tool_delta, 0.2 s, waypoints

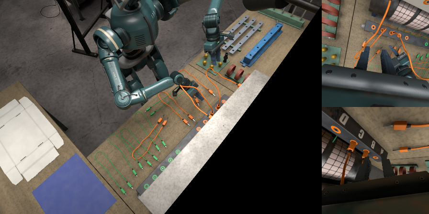R 138 1015 646, 64 76 -11, -28 36 89, 27. L 212 820 736, 19 93 -33, -66 -13 -74, 27. Base. Camera 1134, -8 86 50, 100 9 0

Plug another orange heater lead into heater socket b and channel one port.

R501524479497520470500 L439486475494483493500 B500500500
